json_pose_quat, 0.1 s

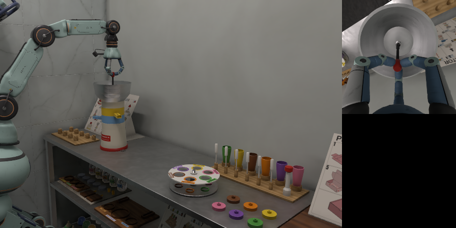R 487 -125 402, 0 0 -100, 82 57 0, 13, tips 0 -17 132, 10 6 132, -13 7 132. Base. Camera -527 -1627 567, 68 70 -20, 72 -69 1
{"arm": {"position": [0.487, -0.125, 0.402], "rotation": [0.000, 0.464, 0.886, -0.001], "gripper": 0.013, "thumb": [0.000, -0.017, 0.132], "index": [0.010, 0.006, 0.132], "middle": [-0.013, 0.007, 0.132]}, "base": [0.000, 0.000, 0.000]}

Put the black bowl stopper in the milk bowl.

{"arm": {"position": [0.487, -0.125, 0.392], "rotation": [0.001, 0.464, 0.886, 0.000], "gripper": 0.000, "thumb": [0.000, -0.011, 0.128], "index": [0.007, 0.003, 0.129], "middle": [-0.008, 0.001, 0.128]}}
